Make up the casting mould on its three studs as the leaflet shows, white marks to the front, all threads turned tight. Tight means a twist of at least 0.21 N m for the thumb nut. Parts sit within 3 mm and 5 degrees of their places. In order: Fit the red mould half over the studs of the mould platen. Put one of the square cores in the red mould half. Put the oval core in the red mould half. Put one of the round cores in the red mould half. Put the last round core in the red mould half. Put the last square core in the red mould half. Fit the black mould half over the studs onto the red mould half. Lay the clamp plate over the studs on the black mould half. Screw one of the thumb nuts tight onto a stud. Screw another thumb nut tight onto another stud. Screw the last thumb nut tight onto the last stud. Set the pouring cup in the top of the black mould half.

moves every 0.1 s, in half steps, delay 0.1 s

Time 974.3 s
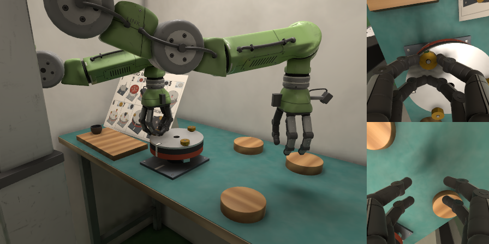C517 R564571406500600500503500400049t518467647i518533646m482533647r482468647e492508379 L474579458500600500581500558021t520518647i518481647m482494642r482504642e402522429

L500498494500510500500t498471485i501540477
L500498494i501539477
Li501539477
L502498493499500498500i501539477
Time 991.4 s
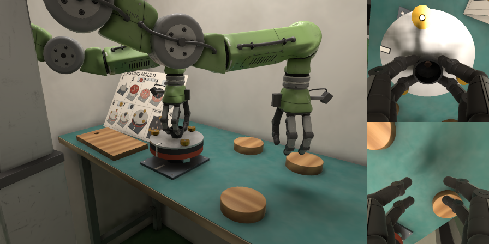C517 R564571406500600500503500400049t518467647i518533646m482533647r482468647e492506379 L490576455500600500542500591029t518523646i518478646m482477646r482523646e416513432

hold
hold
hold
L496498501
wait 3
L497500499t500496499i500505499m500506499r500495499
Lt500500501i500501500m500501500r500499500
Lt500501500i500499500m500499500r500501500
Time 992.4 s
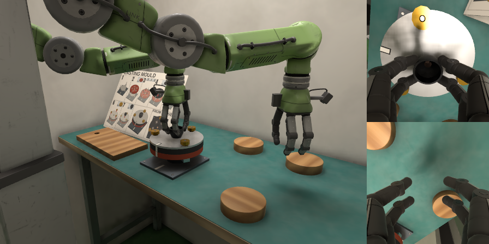C517 R564571406500600500503500400049t518467647i518533646m482533647r482468647e492506379 L490576455500600500542500591031t519523646i518477646m482476646r482523646e416514432

Lt500501500i500498500m500499500r500502500
Lt500502500i500498500m500498500r500502500
Lt500503500i500497500m500497500r500503500
Lt500509500i500491500m500490500r500508500
Lt500509500i500490500m500490500r500510500
Lt500507500
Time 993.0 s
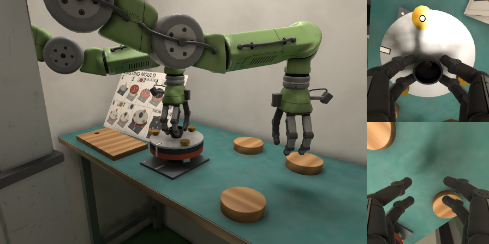C517 R564571406500600500503500400049t518467647i518533646m482533647r482468647e492506379 L490576455500600500542500591040t519528646i518472646m482472647r482528646e416514432

hold
hold
Lt500501500
L496486501
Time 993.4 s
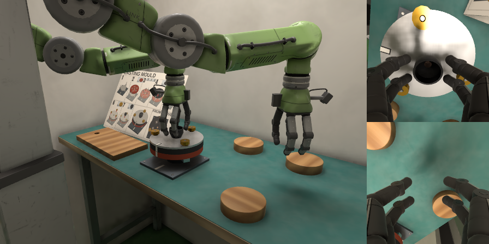C517 R564571406500600500503500400049t518467647i518533646m482533647r482468647e492506379 L490576455500600500542500591054t519535646i518465646m482465647r482535646e416514432

L494468502
L479458515
L454462540
L433470561
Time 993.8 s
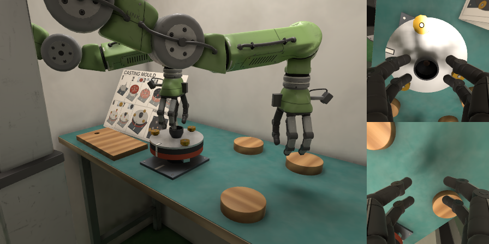C517 R564571406500600500503500400049t518467647i518533646m482533647r482468647e492506379 L487569457500600500542500591055t519536646i518465646m482464647r482536646e415512432

L421478571
L420482571
L423486568
L436488556
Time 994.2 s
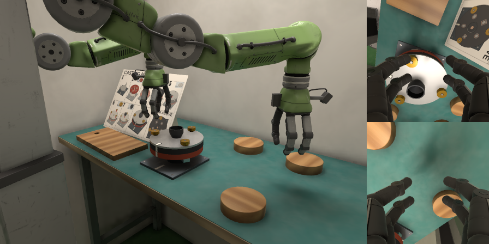C517 R564571406500600500503500400049t518467647i518533646m482533647r482468647e492506379 L471565473501600499542500591055t519536646i518465646m482464647r482536646e406511433

L454490541
L474494523
L488498508
hold
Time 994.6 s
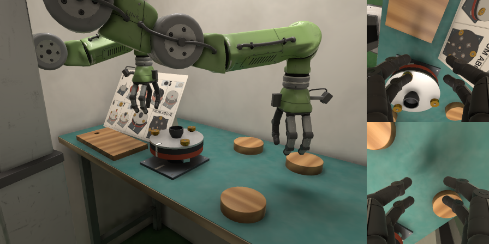C517 R564571406500600500503500400049t518467647i518533646m482533647r482468647e492506379 L463563480500600500542500591055t519536646i518465646m482464647r482536646e402511433

hold
hold
hold
hold
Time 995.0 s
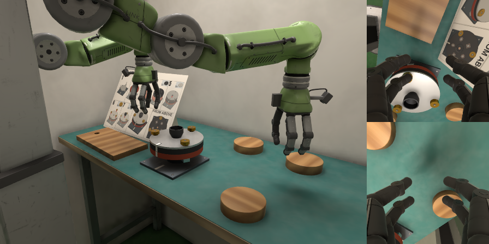C517 R564571406500600500503500400049t518467647i518533646m482533647r482468647e492506379 L462563480500600500542500591055t519536646i518465646m482464647r482536646e402511433

hold
hold
hold
hold
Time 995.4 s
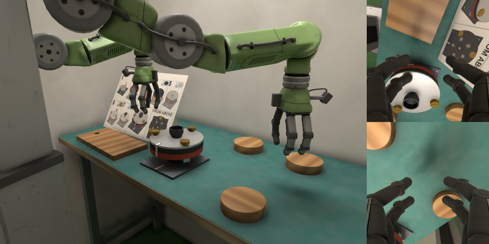C517 R564571406500600500503500400049t518467647i518533646m482533647r482468647e492506379 L462563480500600500542500591055t519536646i518465646m482464647r482536646e402511433

hold
hold
hold
hold
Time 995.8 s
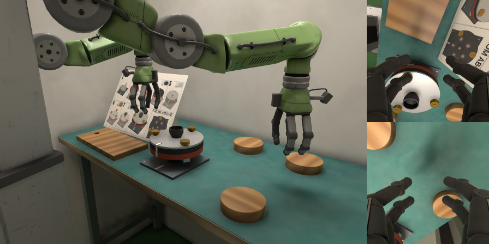C517 R564571406500600500503500400049t518467647i518533646m482533647r482468647e492506379 L463563480500600500542500591055t519536646i518465646m482464647r482536646e402511433

done
